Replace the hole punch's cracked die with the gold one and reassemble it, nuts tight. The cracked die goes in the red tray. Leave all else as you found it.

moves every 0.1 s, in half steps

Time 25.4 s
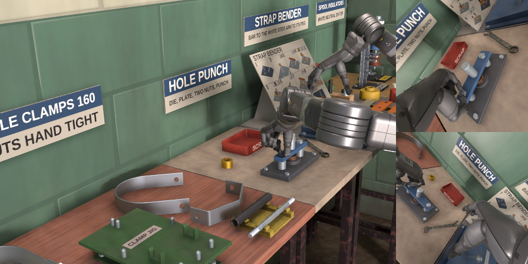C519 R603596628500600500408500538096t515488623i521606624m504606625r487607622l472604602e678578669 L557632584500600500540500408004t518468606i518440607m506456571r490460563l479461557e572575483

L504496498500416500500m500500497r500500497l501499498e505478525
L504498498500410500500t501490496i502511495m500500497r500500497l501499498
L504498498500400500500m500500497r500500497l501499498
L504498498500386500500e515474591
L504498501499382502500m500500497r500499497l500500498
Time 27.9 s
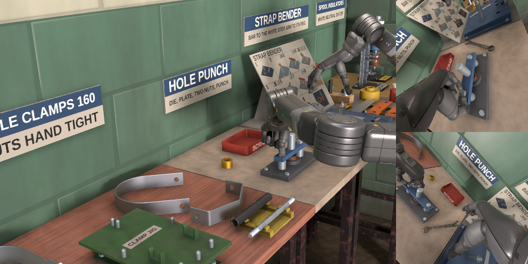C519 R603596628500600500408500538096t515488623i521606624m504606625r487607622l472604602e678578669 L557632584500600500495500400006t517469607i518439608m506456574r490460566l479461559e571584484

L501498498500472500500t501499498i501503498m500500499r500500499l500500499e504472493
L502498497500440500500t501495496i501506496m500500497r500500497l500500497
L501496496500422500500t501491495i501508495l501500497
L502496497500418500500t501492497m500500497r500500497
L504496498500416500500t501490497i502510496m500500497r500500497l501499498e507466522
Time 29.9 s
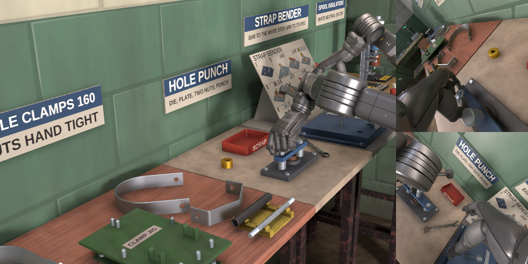C519 R603596628500600500408500538096t515488623i521606624m504606625r487607622l472604602e678578669 L558632584500600500582500558012t517473607i518435608m507456566r490459559l478460553e581570520

L501498498500508500500i500498500m500500506l501502503e501494496
L499498497500546500500m500500506l501502503e491482466
L498498496500590500500m500500504r500500502l500500502
L499498494502616501500m500500503l500500502
L498498496503618499500r500500502e472498393
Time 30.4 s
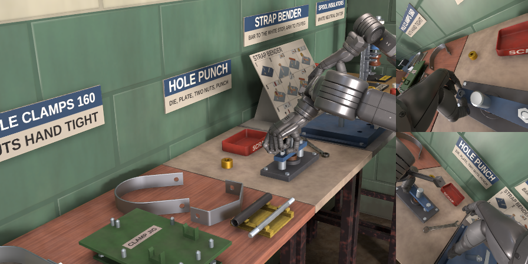C519 R603595628500600500408500538096t515488623i521606624m504606625r487607622l472604602e678578669 L557632583500600500600500500013t517473607i518434607m507457574r490459562l479461557e577567508

L498496499501618498500r500500502l500500502
L499496502500618500500
L500498500502610501500r500500502e485526416
L498498499503600499500l500500501e493518438
L500498500501592498500r500500502
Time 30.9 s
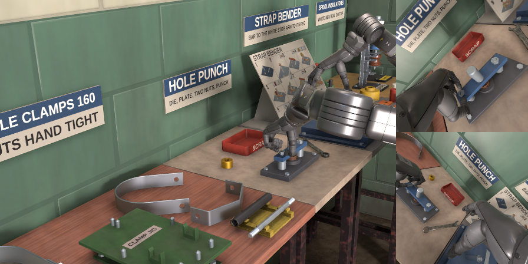C519 R603596628500600500408500538096t515488623i521606624m504606625r487607622l472604602e678578669 L557632584500600499558500418013t517473607i518434607m506457574r490459565l478461559e573570487

L500498500501588498500r500501501
L500498500503584499500
L498498499503574499500t500495500i500505501
L500500500502560501500
L501500498500540500500i500505500
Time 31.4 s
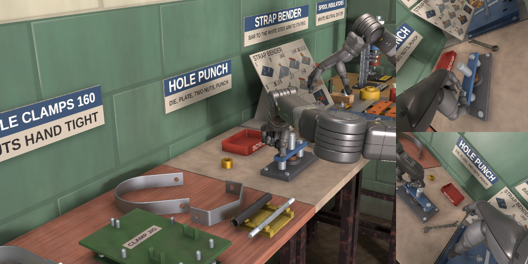C519 R603596628500600500408500538096t515488623i521606624m504606625r487607622l472604602e679578669 L557632584500600500499500400007t517469607i518438609m507457574r490460566l478461559e571582484

Lt500500499
L501498498500486500500t500500499i501503498m500500499
L501498498499452502500t500496497i501506496m500500497r500499498l501499498e508454488
L502496497499428502500t501491496i502509495r500500497
L503496495502418501500m500500497l501499497
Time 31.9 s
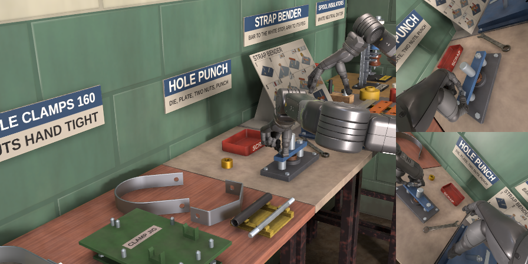C519 R603596628500600500408500538096t515488623i521606624m504606625r487607622l472604602e678578669 L557632584500600499530499404005t517468606i518440607m507456571r490460564l479461558e572576483

L503496495502416501500t502490496i502510496m500500497r500500497e510458514
L504496498500416500500i502511495m500500497r500500497l500500498e505480529
L504496498500408500500m500500497l500500498
L504496498500396500500t501490496i501511495m500500497r500500497l500500498e511474571
L503496499499388502500
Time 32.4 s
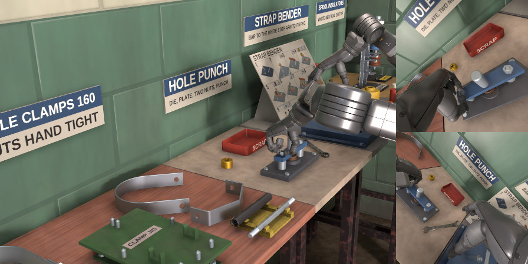C519 R603596628500600500408500538096t515488623i521606624m504606625r487607622l472604602e678578669 L557632583501600500590500456003t517467606i518442608m507456567r491460560l479460554e574569491

L504496501499380502500m500500497r499499497l500499498e523478608
L503496499499380502500
L503496499500380500500t502491496i502509495m500500498e531502611
L503496499498398499500t501496498i501504498m500499500
L503496499498428499500t501500500i500500499m500500501r501501501l500501501
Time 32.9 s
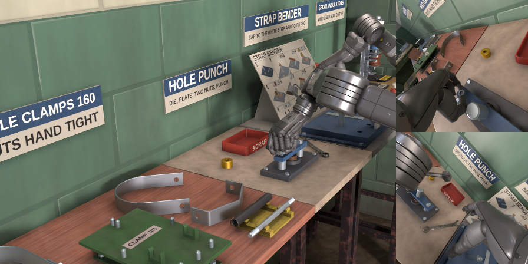C519 R603596628500600500408500538096t515488623i521606624m504606625r487607622l472604602e678579669 L558632583500600500588500547004t516467607i518441608m507456564r490459558l478459553e580567516

L501496498498488499500t501501500i500499500
L499498497498558499500t501502500i500499499
L498498496498604499500t500503500i500499499m500500501e475482417
L498498496500618500500t500504499i500497499
L499498497500620500500t500506501i499493500m500500504r499500503l501500502
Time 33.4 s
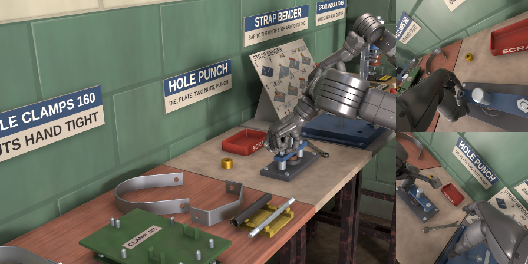C519 R603595628500600500408500538096t515488623i521606624m504606625r487607622l472604602e678578669 L557632584500600500599500487010t517472607i518438607m507456566r491460559l478460554e577566506

L501500498501622498500t500505500i499495500m500500506e475524395
L500498500501612498500t500502500m500500506r500501503l500500502
L500496500503602499500t500498499m500500505r500500502l500500502e491516432
L500498500502594501500r500500502
L500498500502590501500r500500502l500500502
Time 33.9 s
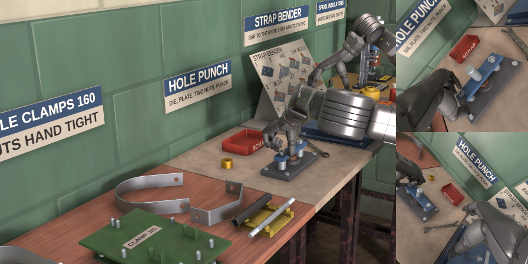C519 R603596628500600500408500538096t515488623i521606624m504606625r487607622l472604602e679578669 L557632584499600500550500414013t517473606i517433608m507457574r490460563l478460557e573570485

L500500500501586498500r500500502l500500502
L497498501501580498500t501497500i501503500r500499503l501501503
L500498500501566498500t501496500i501505500
L501498498502548501500t501496500
L503498499502526501500t500497500i500505500
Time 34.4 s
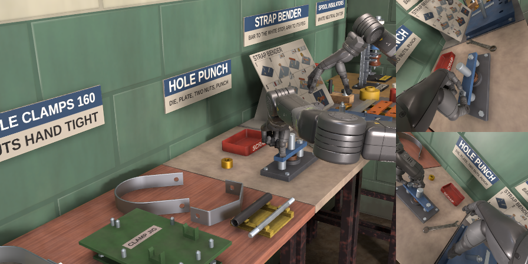C519 R603596628500600500408500538096t515488623i521606624m504606625r487607622l472604602e679578669 L557632584500600500499500400008t518470606i518437608m507457574r490460566l479461560e571582484

L501498498500502500500i500504500
L502498497500466500500t500501499i500501499r500500499l500500499e504468493
L502498497499436502500t501497498i501503498m500500498r500500498l500500498
L501498496500420500500t501493496i501507496m500500497r500500497l500500497
L502496497500418500500t501491496i502508496m500500497r500500497l501500497
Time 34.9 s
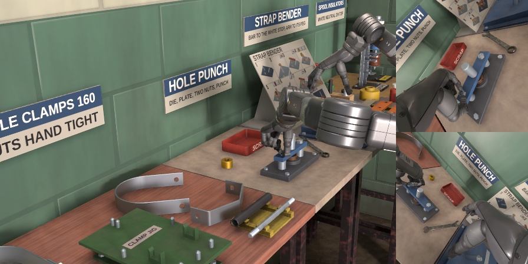C519 R603596628500600500408500538096t515488623i521606624m504606625r487607622l472604602e678578669 L557632584500600500538500407005t518468606i518440607m507456572r490460564l479461558e572574483

L502496497500416500500t501490496i502511495m500500497r500500497e508468524
L504496498500412500500m500500497r500500497l501499497
L504496498500400500500t501490496m500500497r500500497
L504496498500390500500m500500497r500500497l500500498
L504496498500382500500i502510495m500500497r499500497l500500498e523476601
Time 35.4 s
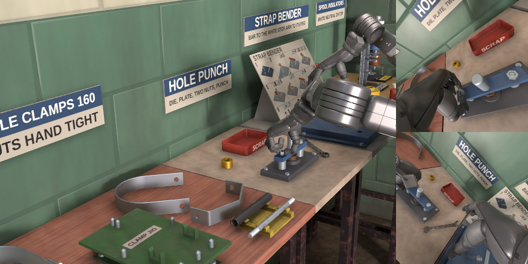C519 R603596628500600500408500538096t515488623i521606624m504606625r487607622l472604602e678578669 L557632583500600500594500466003t518467606i519441607m507456567r491460559l479461554e575567495

L503496499499380502500
L503496499499378502500m500500497r500499498l500499498
L503496499500386500500t501493497i500507497m500500499l500500499
L503496499498414499500t501498499i500502499m500500501r500500501l500500501e524514573
L501496498498462499500t501501500i500499500
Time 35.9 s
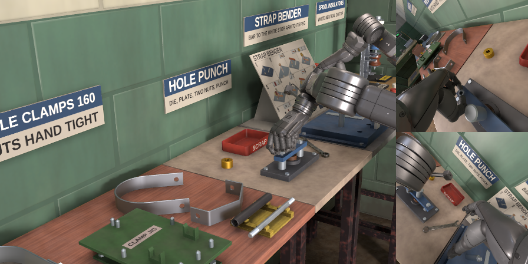C519 R603596628500600500408500538096t515488623i521606624m504606625r487607622l472604602e678578669 L558632584499600500586501551004t517467607i519440609m507456565r490460558l479460553e581567518

L499496497498530499500t501502500i500499499
L498498496499586497500t501503501i500499499
L498498496499616497500t501503500i500498499e469490401
L499498497501620498500t500505500i500494500m500500502r500500502l500500501
L501498498500620500500t500505500i499495500m500500505l501501502e477510397
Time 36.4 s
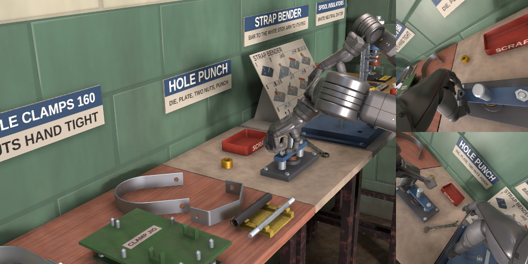C519 R603596628500600500408500538096t515488623i521606624m504606625r487607622l472604602e678578669 L557632584500600500597500476012t518473607i519436608m507456567r490460560l478460554e576566502

L500498500500618500500t499504499m500500506l501502503
L500498500501610498500t500499499i499499500m500500505r500500502l501501503e487520420
L500498500501600498500r500500502
L500496500503590499500m499500502r500500502e492528457
L500498500503586499500t500499500r500500502l500500502
